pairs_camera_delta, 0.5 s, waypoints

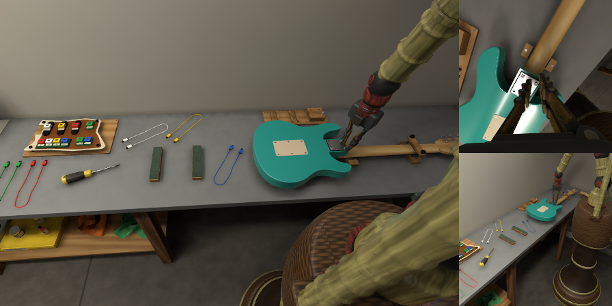R 452 -37 972, -3 63 78, 60 63 -48, 17. Base. Camera 832, 3 -62 -78

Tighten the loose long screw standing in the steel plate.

position x=-1 y=-1 z=+4 rotation rx=+1.0 ry=-15.7 rz=-19.6 grip=-17 | base forward=+0 left=+0 turn_left=+0.0
